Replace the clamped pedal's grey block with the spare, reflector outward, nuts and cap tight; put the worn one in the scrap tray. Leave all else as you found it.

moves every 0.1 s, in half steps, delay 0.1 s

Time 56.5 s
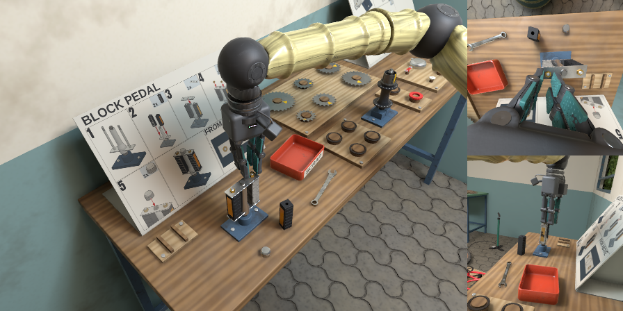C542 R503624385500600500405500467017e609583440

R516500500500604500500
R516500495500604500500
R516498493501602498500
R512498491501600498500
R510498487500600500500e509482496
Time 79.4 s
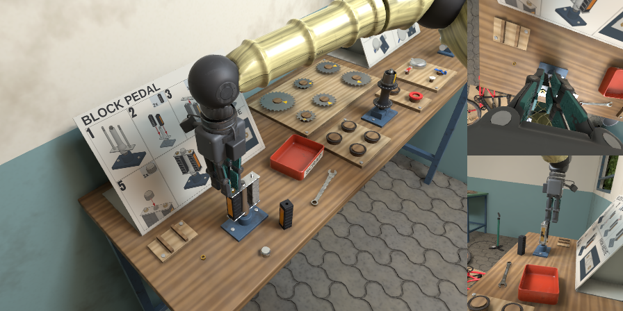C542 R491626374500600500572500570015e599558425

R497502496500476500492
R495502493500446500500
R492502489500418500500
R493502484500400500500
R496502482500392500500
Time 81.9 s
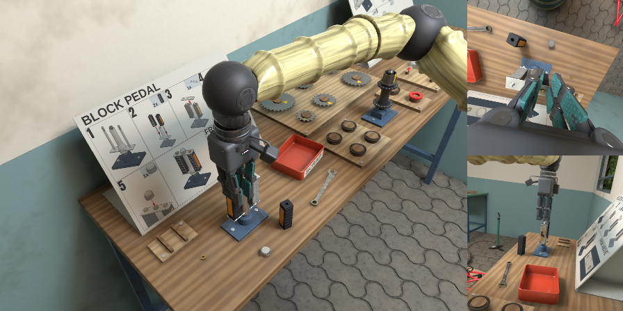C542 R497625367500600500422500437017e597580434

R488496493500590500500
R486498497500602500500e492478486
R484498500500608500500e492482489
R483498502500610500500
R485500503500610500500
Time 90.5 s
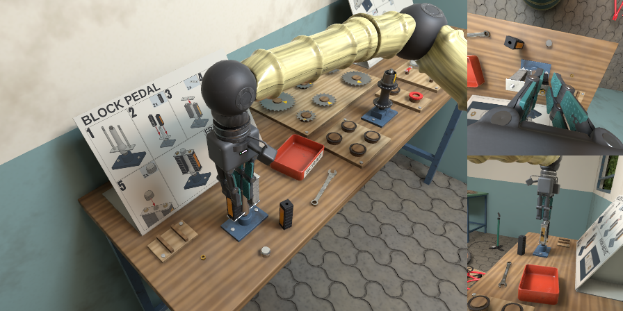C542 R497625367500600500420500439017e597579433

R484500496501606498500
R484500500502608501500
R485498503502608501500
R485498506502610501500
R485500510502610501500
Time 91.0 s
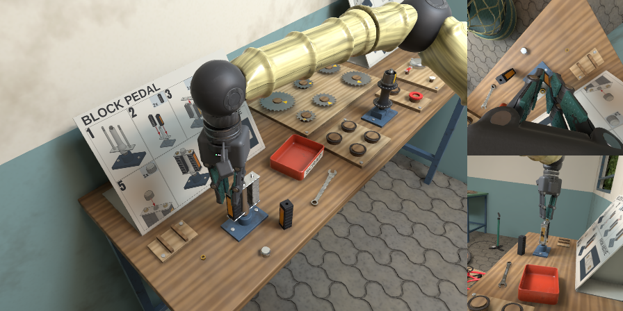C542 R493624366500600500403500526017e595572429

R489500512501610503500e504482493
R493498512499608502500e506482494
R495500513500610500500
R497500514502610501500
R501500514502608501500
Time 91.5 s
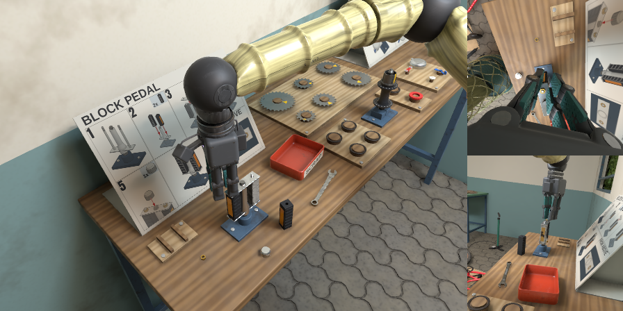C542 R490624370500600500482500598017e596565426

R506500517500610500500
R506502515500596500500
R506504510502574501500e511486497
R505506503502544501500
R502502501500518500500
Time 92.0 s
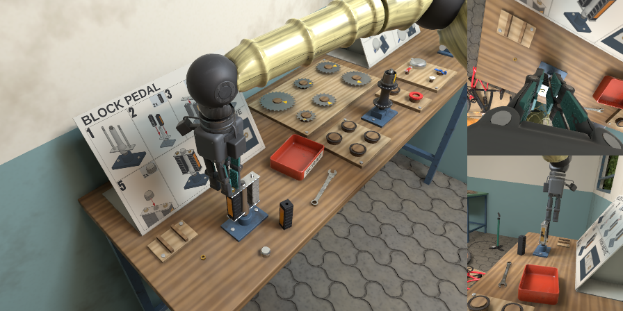C542 R491625374500600500566500575017e599559424

hold
hold
R498500495500474500491
R496500491500446500500
R492500489500420500500
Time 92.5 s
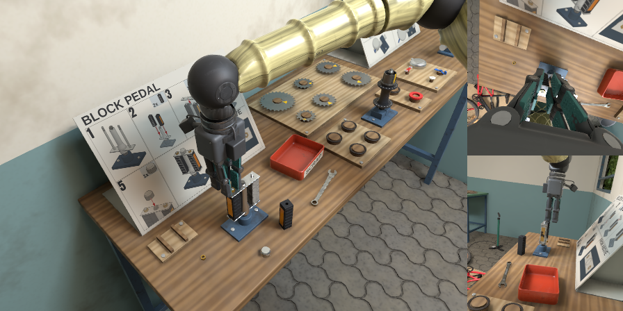C542 R491625373500600500566500575015e599559425

R493500484500402500500
R495500484500392500500
R499498481497390501500
R503498483497390501496e490534513
R505498482498390499500e492534514
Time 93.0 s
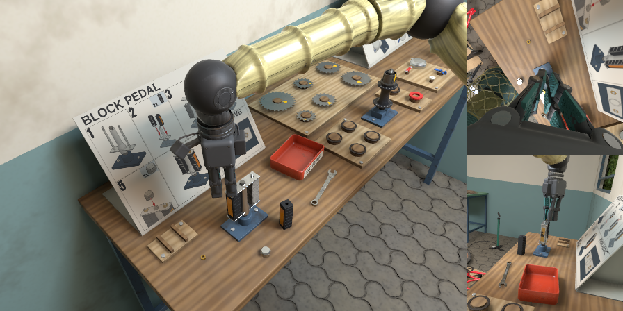C542 R490625370500600501485499599010e596565426

R509498484498390499500e493530512
R511498485498390499500e498528512
R513498489498390499500e499530513
R514498492498390499500
R517498494498390499500
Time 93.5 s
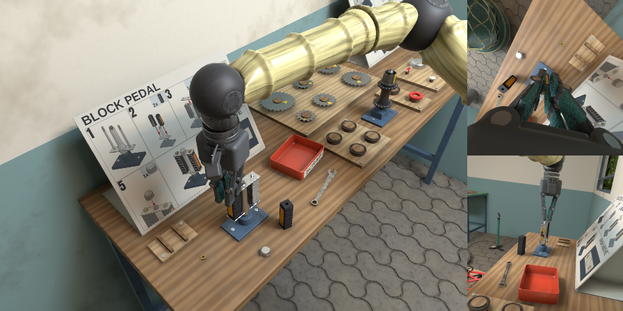C542 R493625367500600501408499538009e595573430

R517498498498392499500
R516498500499396497500
R513498501499410497500
R511498501499426497500e501524510
R507498499501454498500e501518507
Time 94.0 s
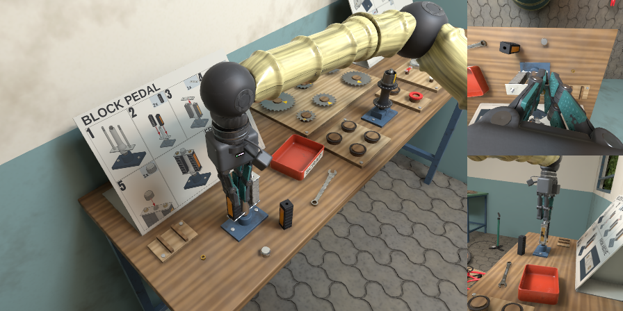C542 R496625367499600500416500446009e597579433

R504498497500482500500
hold
R502498497
R502498497501500498510
R500496496499518497507
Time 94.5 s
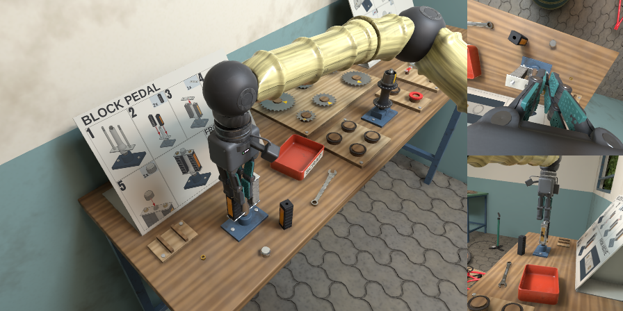C542 R497625368499600500429500430009e597581434

R497492494498544499500
R491492492500570500500
R486496492502592501500
R485498494502604501500
R485498498500608500500
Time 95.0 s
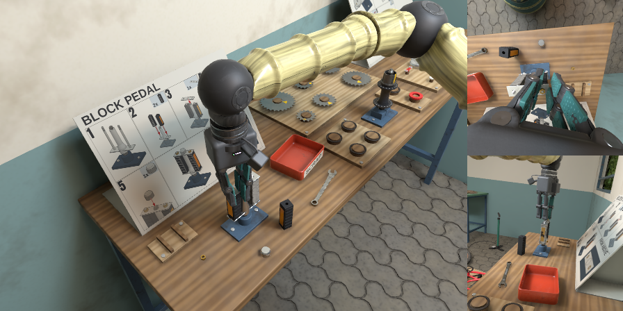C542 R495624366500600500404500471017e596577432

R483498502500608500500e495478488
R484500505500608500500e497480489
R486500508502610501500e501476489
R489498512502610501500e504474489
R491498511502610501500e506474490
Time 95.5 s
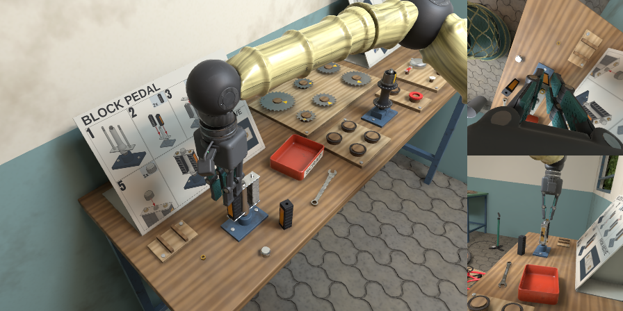C542 R491624367500600500424500565017e595570428

R495500513502610501500
R497500514502608501500
R500498516499608502500
R503500515499608502500
R507502516502602501500
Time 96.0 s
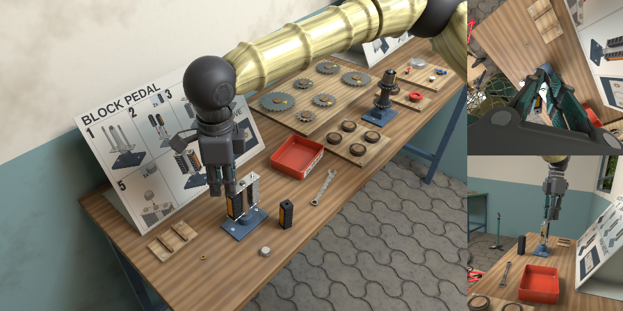C542 R490624371500600500516500599017e597563425

R506506510502582501500
R504506505500554500500
R503502502500526500500
hold
hold
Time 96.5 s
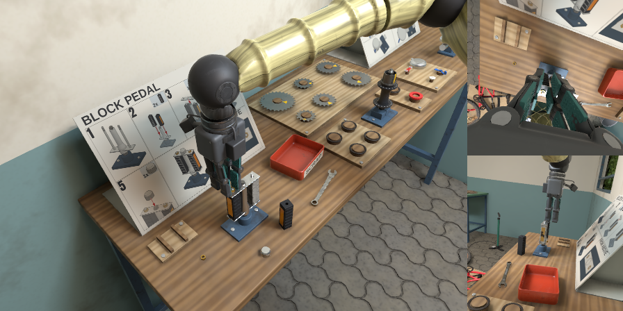C542 R491625374500600500572500570017e600557424

hold
R497500496500474500491e493514505
R495500493500446500500
R492502489500420500500
R492502486500402500500
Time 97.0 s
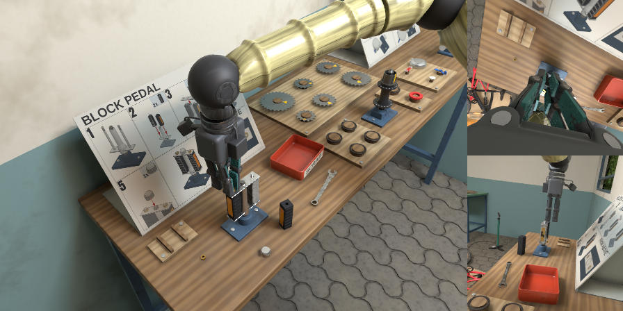C542 R491625373500600500562500578010e599560425

R495500484498392499500
R496500482498390499496e487534511
R501500482499388502500e489534512
R505500482497390501500e493530512
R507500483498390499500e496528511
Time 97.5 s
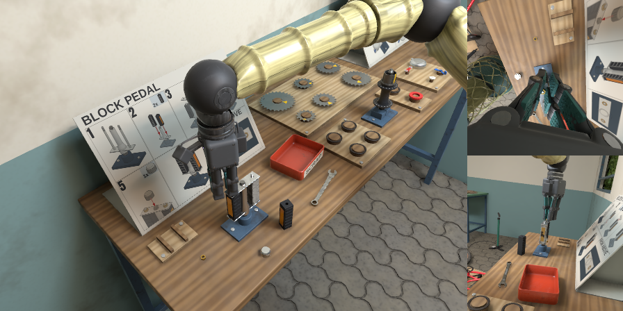C542 R490625369500600501465499594009e595567427

R511500485498390499500e498528512
R512500486498390499500e501528514
R515500490498390499500e503528515
R516500493498390499500e506528515
R515498497497392498500e506528515
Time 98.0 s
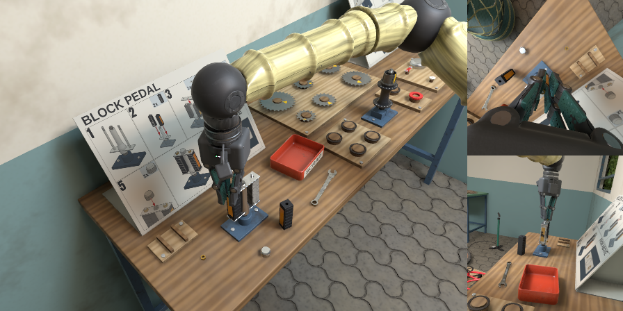C542 R493625367500600501402499519009e595574430

R516498500497394496500e504528514
R513498501498408499500
R511500501500426500500
R507500499501454498500
R504500497501480498500
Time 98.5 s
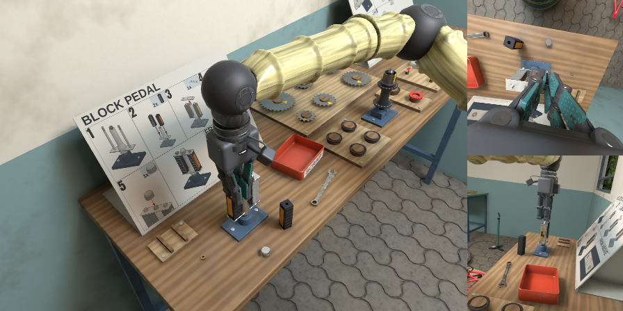C542 R496625368499600500419499441009e597580434

hold
hold
R499496493498526499510
R496492491498554499507
R491490491500578500500
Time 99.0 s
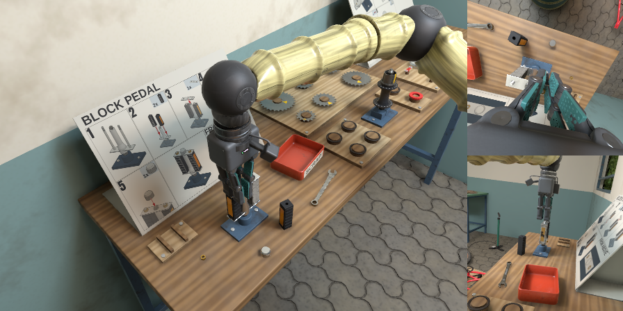C542 R497625368500600500424500435010e597580434

R486494492502596501500
R484498496500604500500e492480486
R484500500500608500500e493480487
R485500503500610500500e496474486
R485500506502610501500e498474487
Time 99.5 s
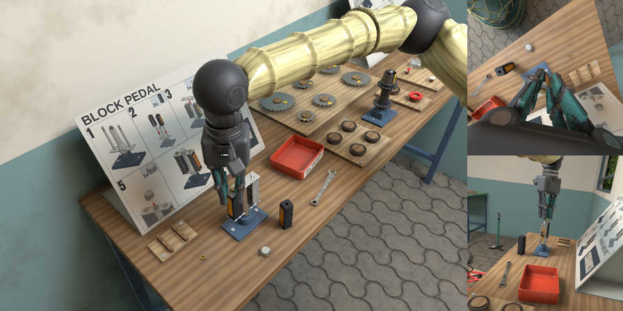C542 R493624366500600500401500516017e595574430

R486498508502610501500
R489500512500610500500
R492500514500610500500
R495498513502608501500
R498498515502610501500
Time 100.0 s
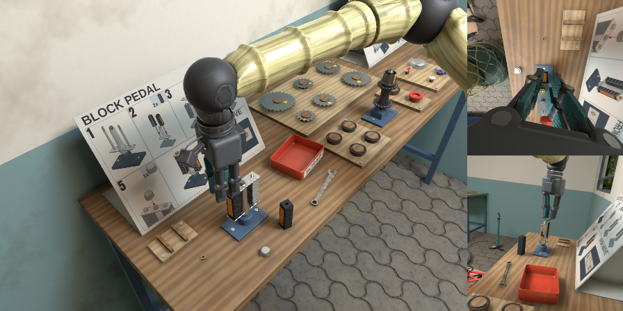C542 R490624369501600500462501593017e595566427

R501500514502610501500e515476494
R505500516502608501500e514480496
R507504513500594500500e514480496
R507506508500576500500
R504504505502546501500
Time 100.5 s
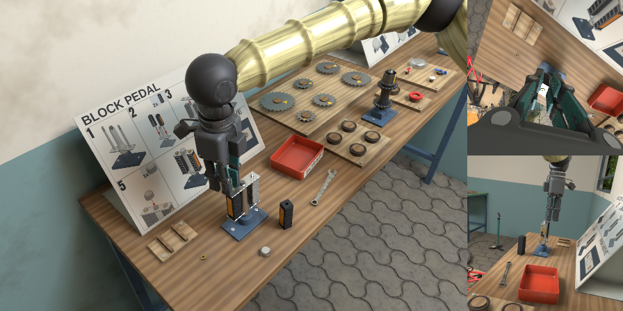C542 R490624373500600500549500587017e599560425

R502502501502518501500
R500500500
hold
R500500500500498500490
R497500496500482500500
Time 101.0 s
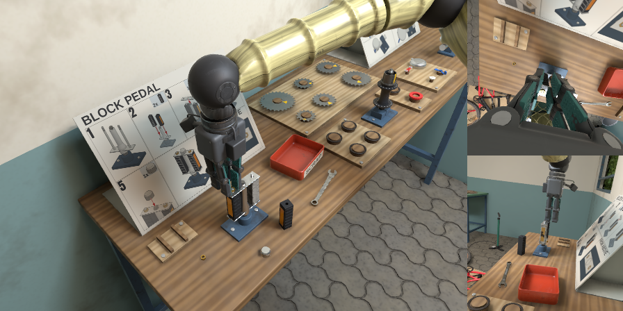C542 R491625374500600500572500570017e599558424

R497498494500458500500
R494498490500430500500
R494498485498406499500
R495498484498392499496
R499498481498390499500e489534512
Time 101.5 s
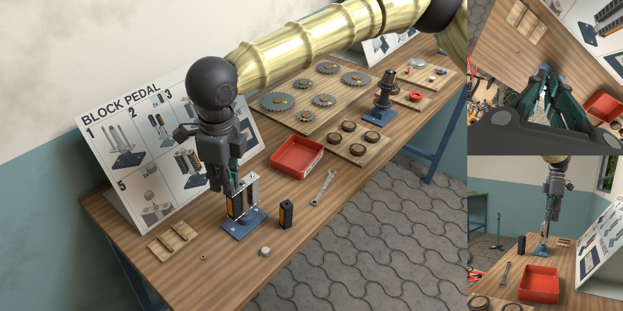C542 R490625372500600501531499595010e597561425

R503498483497390501500e490534513
R505498482498390499500e493532512
R509498484498392499500
R512498486498390499500
R513498489498390499500
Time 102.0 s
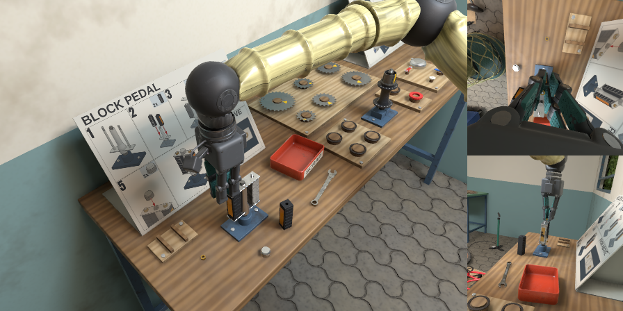C542 R491625368500600501435499576009e595569428

R516498493498390499500
R516498495499392497500
R516496500499392497500e503530515
R515496502499394497500
R514496503500404500500
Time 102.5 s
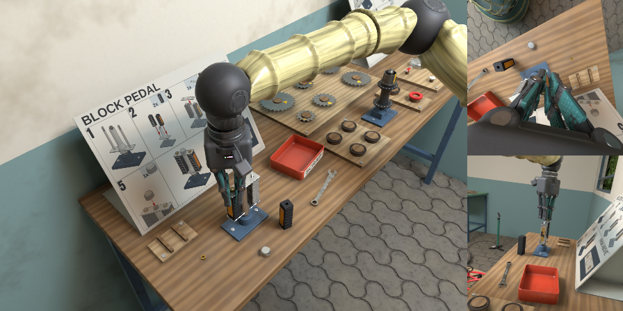C542 R495625366500600500401500484009e596576432

R511498504500422500500
R507498504500446500500
R503498502501474498500
hold
hold
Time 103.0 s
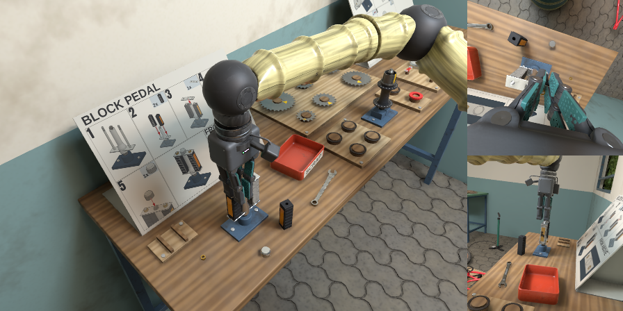C542 R497625368500600500428500430009e597580434

R497494496500524500510
R494490494500552500507
R491488492502580501500e494482490
R486494492502596501500
R484500496500604500500
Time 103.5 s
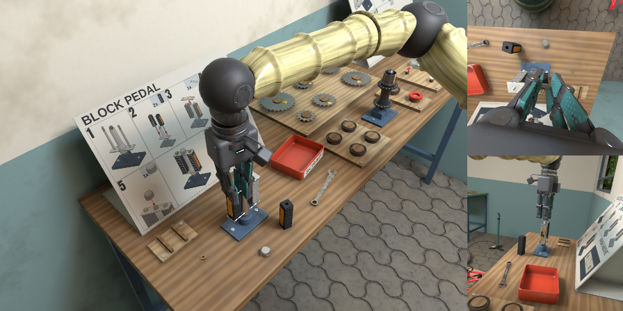C542 R496623367500600500409500458017e596577432

R484500500500608500500
R485500503502610501500
R485500506502610501500
R486498508502610501500e501478489
R489498512500610500500
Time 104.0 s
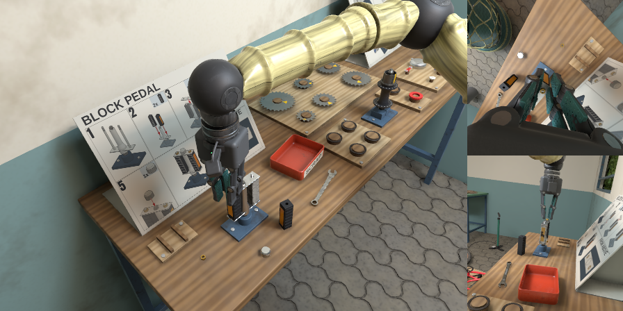C542 R492624367500600500416500554017e595570428

R492500514500608500500
R495500513502608501500
R498498515502610501500
R501500514502610501500
R505500516501610503500e516476495
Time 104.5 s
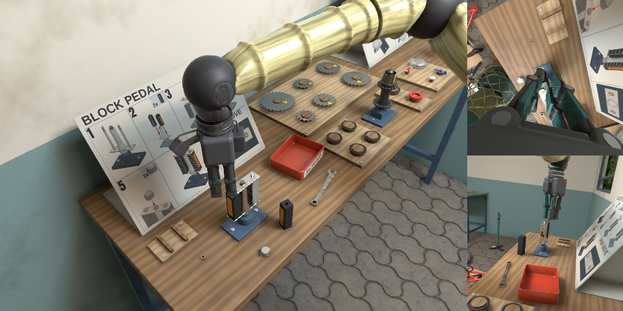C542 R490624371501600500502500600017e596563425

R507504513500594500500
R507506508500574500500
R504506505502546501500
hold
R500498500500504500500
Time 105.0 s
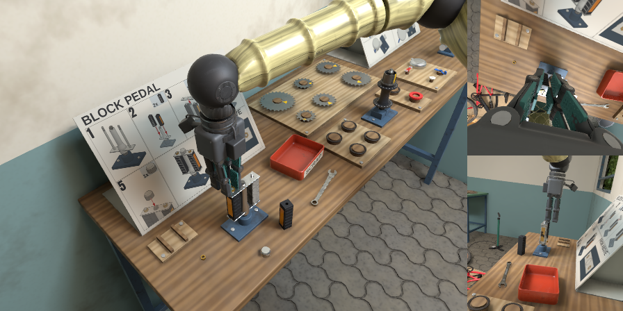C542 R491625374500600500571500571017e600558424

hold
R501500498500498500491
R500500496500480500500
R497500494500458500500
R494500490500430500500
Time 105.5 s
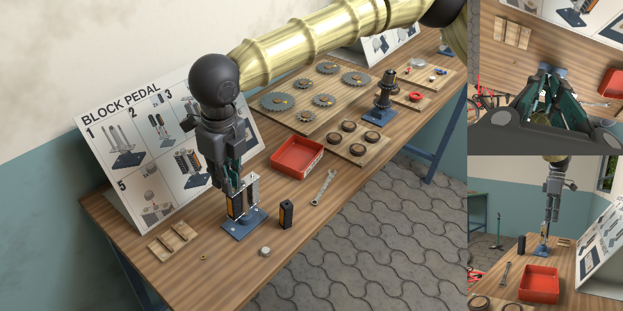C542 R491625374500600500568500574010e600558424

R493500487500406500500
R495500484500394500496e482534511
R498500483498390499500
R501500482498390499500
R505500482498390499500
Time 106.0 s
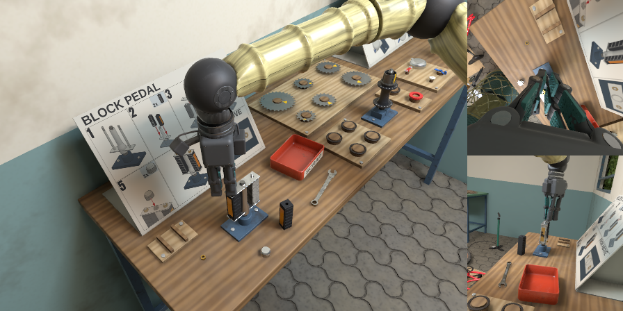C542 R490625370500600501491499600009e596565426

R507500483498390499500
R511500485498390499500
R513500489498392499500e498534515
R514498492498392499500
R515498494497392498500
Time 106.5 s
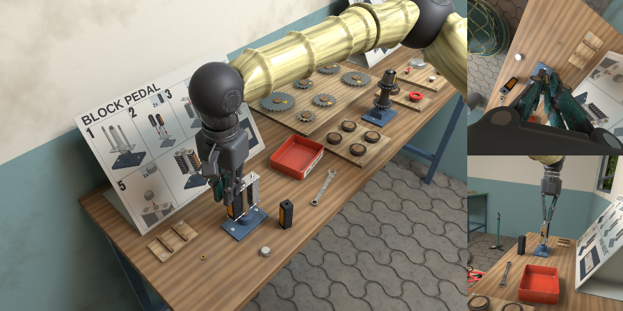C542 R492625367500600501415499553009e595572429

R515498497498392499500
R516498500498394499500
R516498504499394497500e506528515
R515496506501396498500e504530514
R511496509501400498500
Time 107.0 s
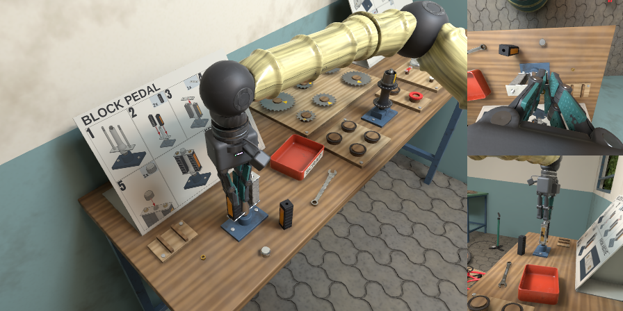C542 R496625367500600500414500449009e597579433

R509494508500416500500
R506494506500436500500
R503496504500466500500
hold
hold
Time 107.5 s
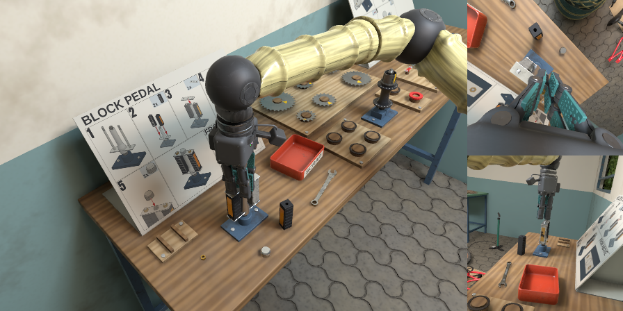C542 R498624369500600500464500407009e598583435

R501498498
R500482500500502500500
R497466494500508500500
R487454474500528500500
R475456450501552498500
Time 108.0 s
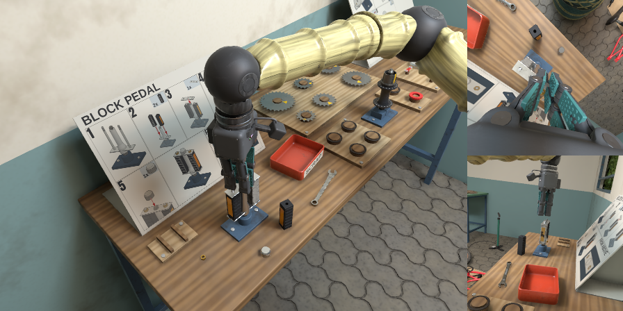C542 R498620369500600500462500408009e598581434

R466476430501570498500
R463500427502580501500
R469530437501586503500e456484464
R476554452499590502500e467498477
R485572466499590502500e479506488
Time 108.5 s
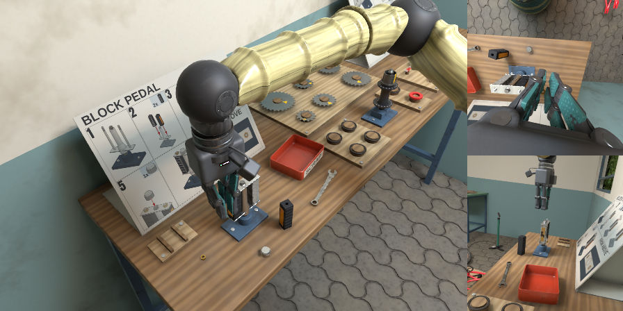C542 R490619352500600501410501456009e586572424

R490578476499590502500
R493580484499590502500
R494582490500590500500
R498588492500584500500
R498586495501576503500
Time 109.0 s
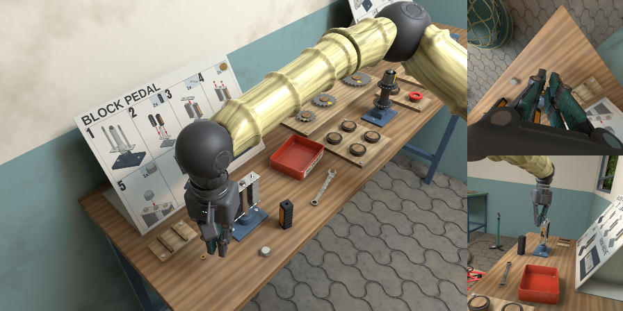C542 R487640347501600500407501537009e581573421

R499574497501560503500
R501560498499544502500
R501544498500524500500
R502530501
R500514500
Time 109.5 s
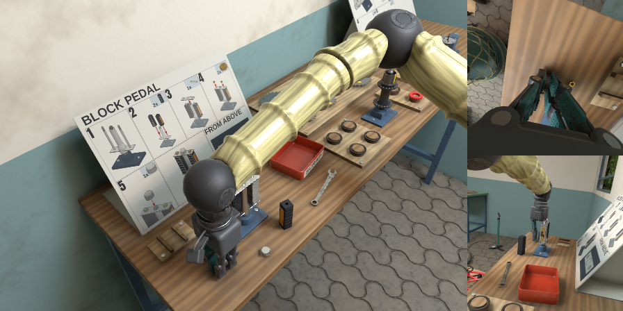C542 R487657346500600500430500572009e579577420

hold
R501502498
hold
R500502500500500500510
R500502500500500500509
hold
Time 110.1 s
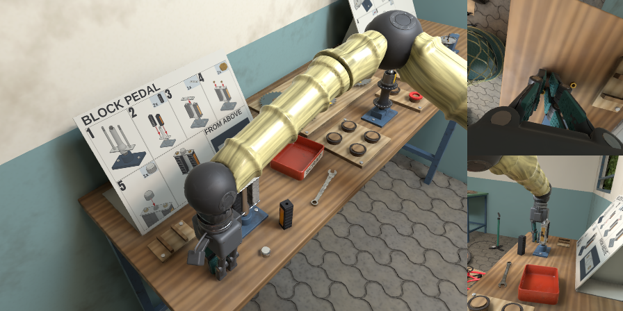C542 R487658346500600500430500572012e579577421

R501502498
R501500498
R501486498
R501472498e504494500
R501464498
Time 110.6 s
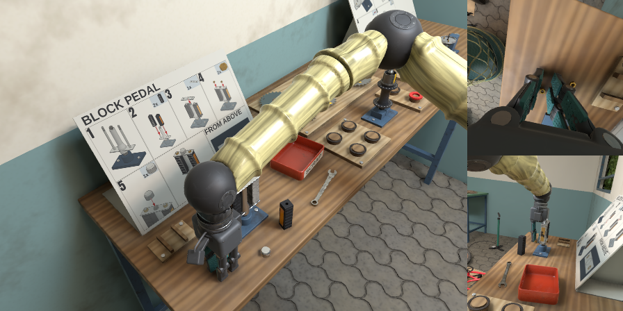C542 R487657346500600500430500572019e579577420

R500468500
R497480501
R500492500
hold
hold
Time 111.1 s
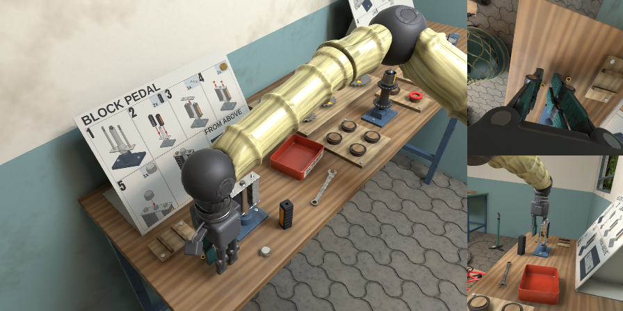C542 R487651346500600500430500572019e580575420

R498484499497508501540
R498464499495518504540
R501438503493534512540
R502418505491550516540
R503406511490566522540
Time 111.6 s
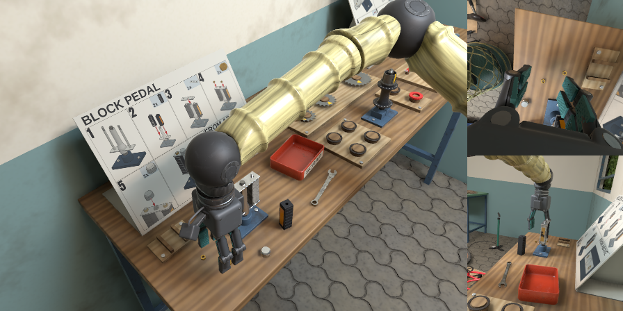C542 R487644346496600497441500580061e583572421

R505406519491574525531
R510410531493576528500e572450515
R514420545498576529500e573452513
R520444562502578529500e572456511
R526468576505578528500
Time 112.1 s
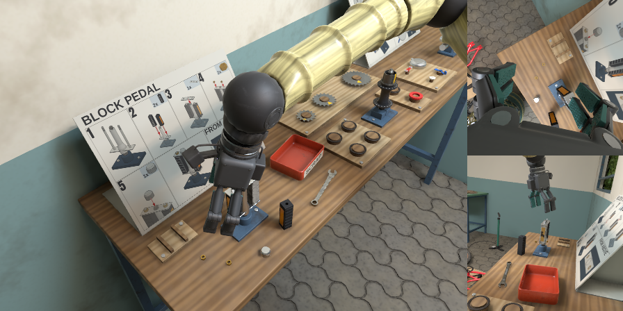C542 R489618355469595504511500599104e601558425

R532490587509574525500
R531510588513568521500
R525532569514556517500
R517548544512542511500
R508548523509526505500
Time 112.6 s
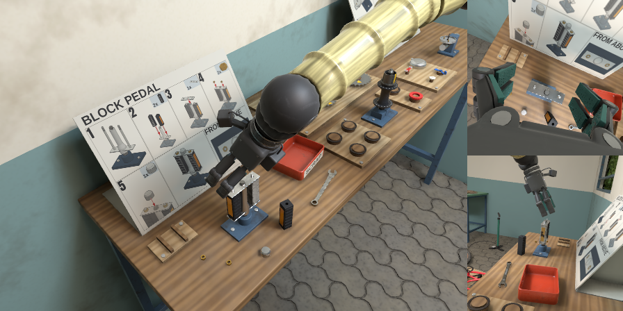C542 R497620376461586533566501575104e615551427

R503538506
R500520500
hold
R501500498
R501500498
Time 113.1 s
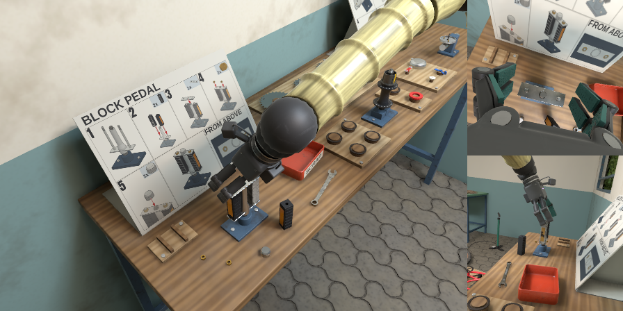C542 R497627378462584539571500570104e612551426

R500500500500500500473
R500500500
hold
hold
R501496498
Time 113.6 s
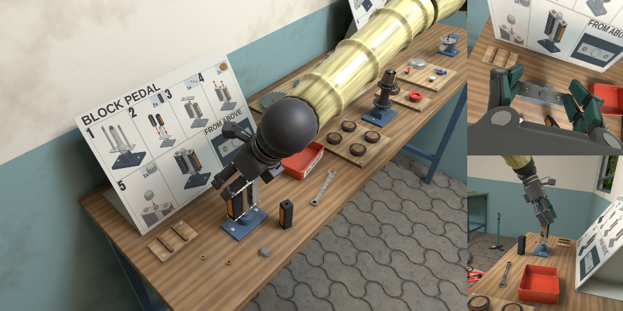C542 R497627378462584539571500570083e612551426

R500486500
R495472497
R474462493500500500490e485490487
R447460484e461490476
R413472474
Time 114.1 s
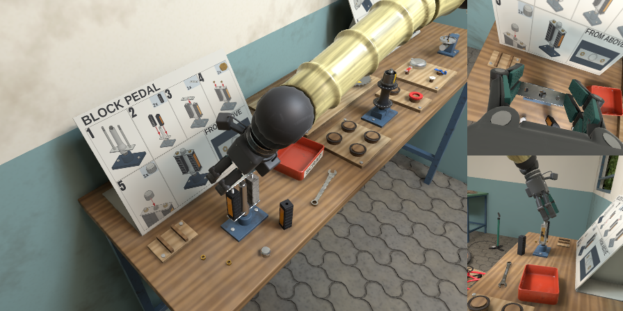C542 R494621377462584538571500570083e612550425

R390486468
R382506466
R385530468
R406566475
R428594481
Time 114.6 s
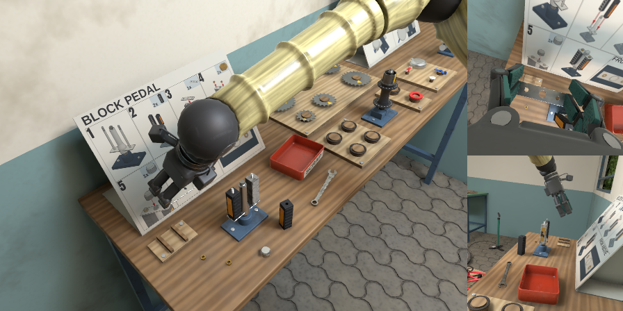C542 R465622369464585538572499570083e589550411

R454610488
R474612493501500503500
R489596496e469546503
R497574496
R501550498
